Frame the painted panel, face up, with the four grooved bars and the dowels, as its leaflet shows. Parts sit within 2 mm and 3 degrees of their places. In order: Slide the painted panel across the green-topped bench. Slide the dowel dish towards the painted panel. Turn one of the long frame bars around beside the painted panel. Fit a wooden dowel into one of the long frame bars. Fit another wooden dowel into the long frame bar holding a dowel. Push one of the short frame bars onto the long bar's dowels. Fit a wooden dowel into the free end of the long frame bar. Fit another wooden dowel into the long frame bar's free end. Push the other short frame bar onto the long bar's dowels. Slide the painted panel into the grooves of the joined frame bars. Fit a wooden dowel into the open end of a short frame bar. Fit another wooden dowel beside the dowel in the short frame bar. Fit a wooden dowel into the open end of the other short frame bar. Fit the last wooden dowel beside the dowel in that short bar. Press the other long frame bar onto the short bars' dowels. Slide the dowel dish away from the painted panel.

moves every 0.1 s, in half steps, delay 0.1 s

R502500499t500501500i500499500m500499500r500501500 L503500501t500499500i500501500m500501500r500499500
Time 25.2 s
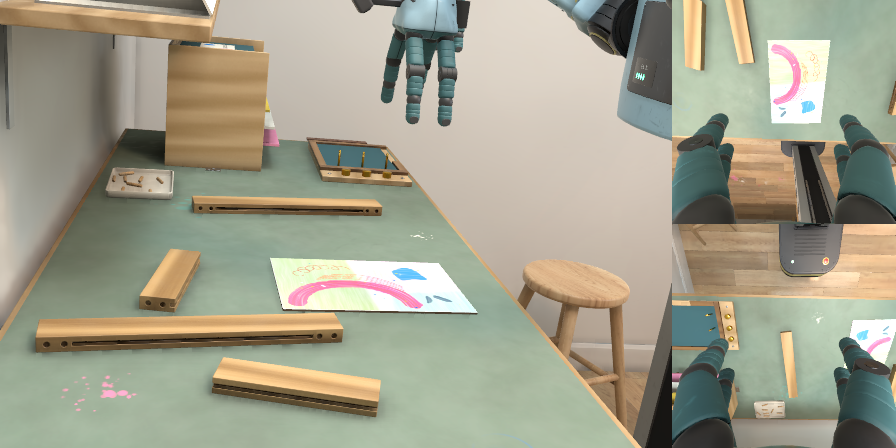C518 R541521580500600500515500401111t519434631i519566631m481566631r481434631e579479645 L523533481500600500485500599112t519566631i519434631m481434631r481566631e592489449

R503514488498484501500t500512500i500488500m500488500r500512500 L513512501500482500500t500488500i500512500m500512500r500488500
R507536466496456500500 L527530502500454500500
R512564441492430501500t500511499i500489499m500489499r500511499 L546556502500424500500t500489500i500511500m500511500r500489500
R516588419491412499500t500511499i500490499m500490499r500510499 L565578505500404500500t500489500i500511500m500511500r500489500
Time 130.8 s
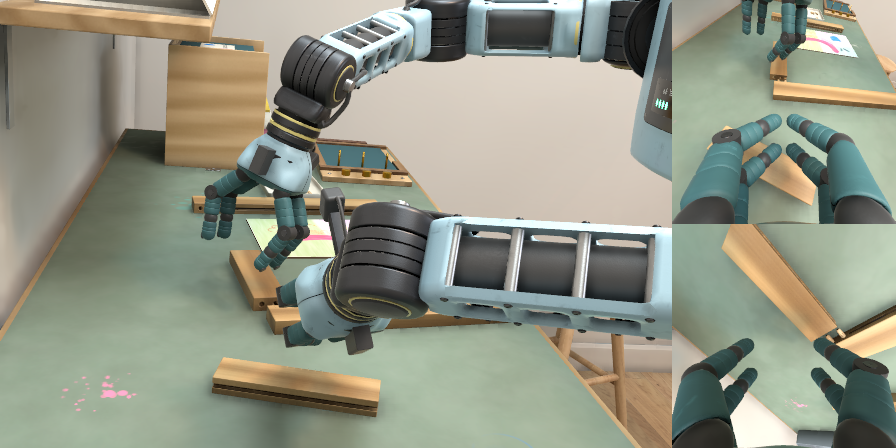C518 R477579466471595491589523461061t519461631i519539631m481539631r481461631e535513535 L499579421483557581595487529004t519510631i519490631m481490631r481510632e580532353

R530516452525404463500
R527520460520412465500
R519516474511438476500
hold
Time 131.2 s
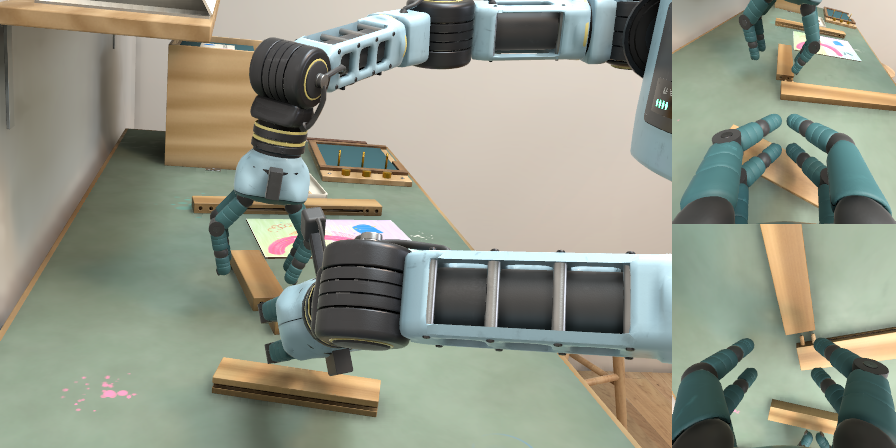C518 R482581458494600498599506515061t519461631i519539631m481539631r481461631e534515518 L496581420483554583595486529004t519510631i519490631m481490631r481510632e579534356

hold
hold
hold
hold
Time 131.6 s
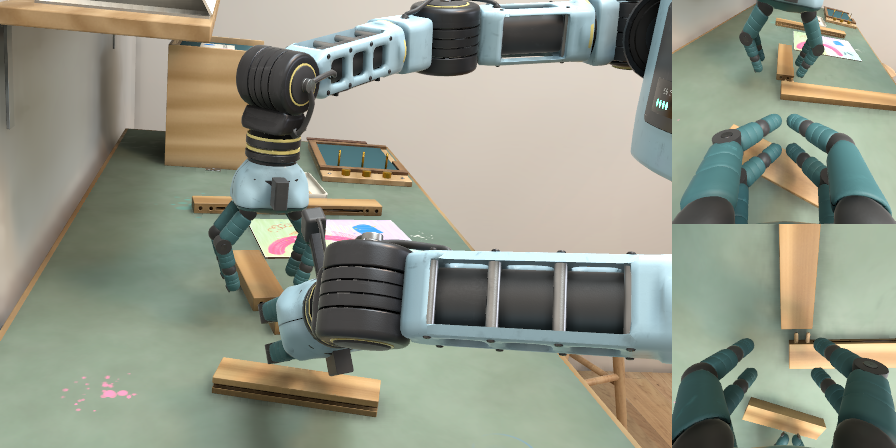C518 R484582456500600500596500530061t519461631i519539631m481539631r481461631e535516513 L496581420483554583595486529004t519510631i519490631m481490631r481510632e579534356

B500499500
B500491500
B499476500
R501500508 B499460501
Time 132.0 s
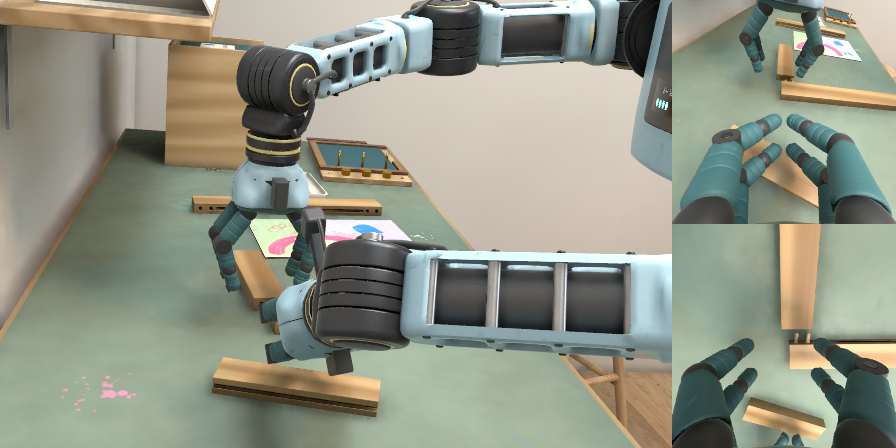C518 R484582456500600500596500530061t519461631i519539631m481539631r481461631e535516514 L496581420483554583595486529004t519510631i519490631m481490631r481510632e579534357

B499450501
B499449500
B499456500
B499470500
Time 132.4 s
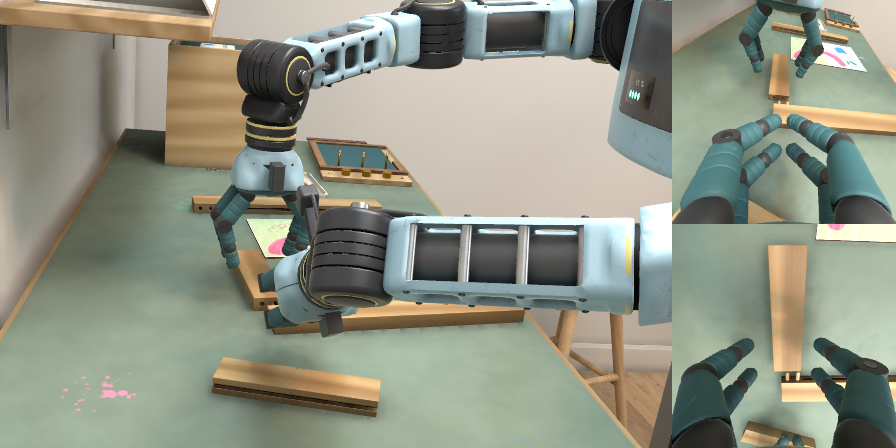C518 R481583477500600500595500530061t519461631i519539631m481539631r481461631e533516532 L494581441482554582595486529004t519510631i519490631m481490631r481510632e577534375

hold
hold
hold
hold
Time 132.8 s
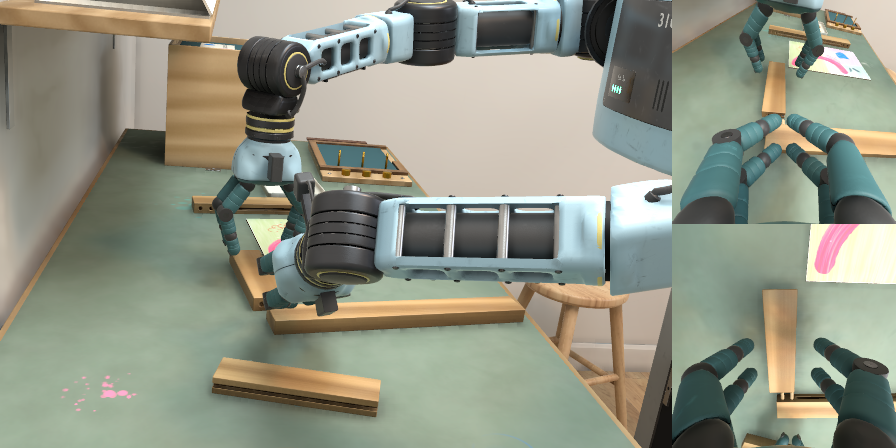C518 R481583484500600500595500530061t519461631i519539631m481539631r481461631e532516539 L494581448482554582595486529004t519510631i519490631m481490631r481510632e576534383

hold
hold
hold
hold
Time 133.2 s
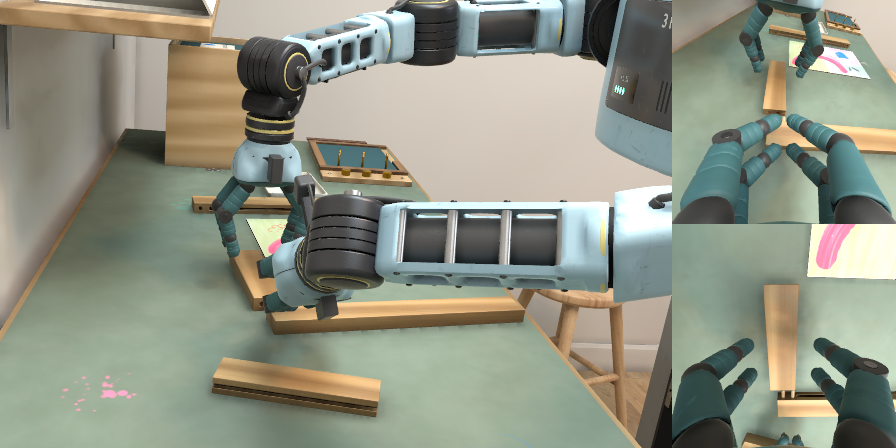C518 R481583483500600500595500530061t519461631i519539631m481539631r481461631e532516539 L494581447482554582595486529004t519510631i519490631m481490631r481510632e576534382

hold
hold
hold
R502502504 L502500504
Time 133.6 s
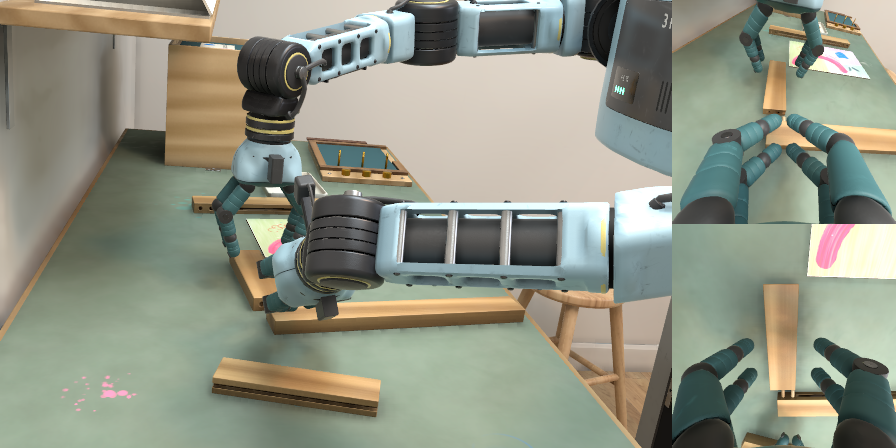C518 R481583483500600500595500530061t519461631i519539631m481539631r481461631e532516539 L494581447482554582595486529004t519510631i519490631m481490631r481510632e576534383

R500516500 L502514504
R497532499 L500530504
R497542499 L498542505
R498544501 L496544506
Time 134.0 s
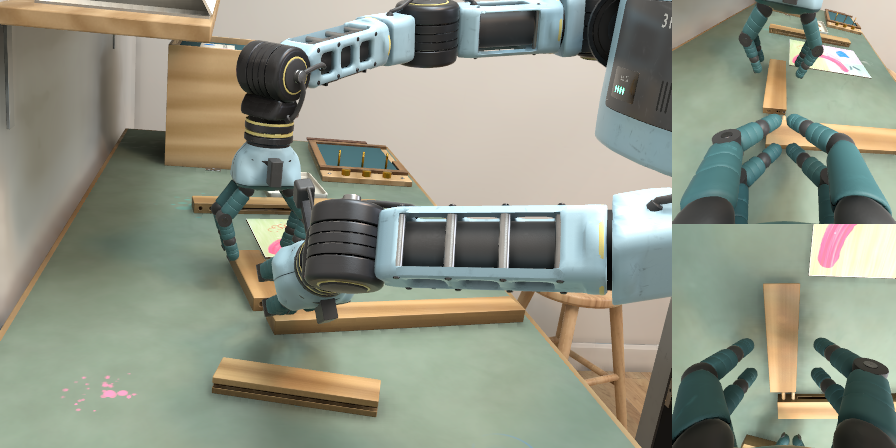C518 R480585483500600500595500530061t519461631i519539631m481539631r481461631e532517538 L494583447482554582595486529004t519510631i519490631m481490631r481510632e576535383

R501542502 L497536508
R503538503 L498524510
R503526503 L499518509
L501512506
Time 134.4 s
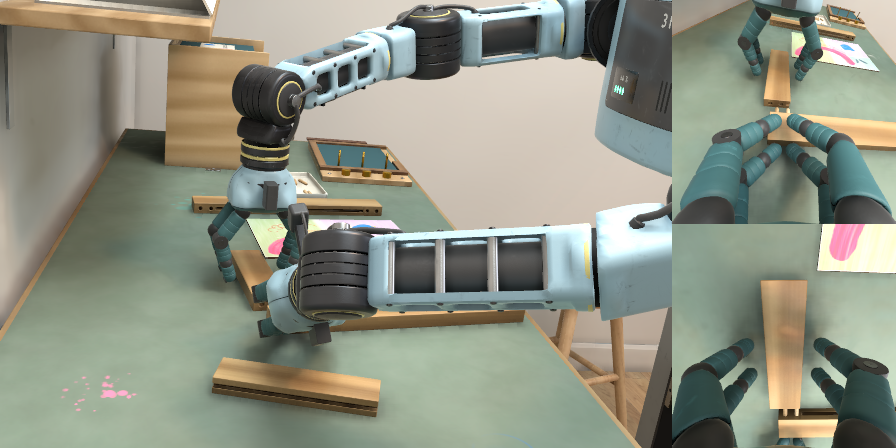C518 R480591483500600500595500530061t519461631i519539631m481539631r481461631e533520536 L493589448483554583595486529004t519510631i519490631m481490631r481510632e574538386

L502508504
hold
hold
hold
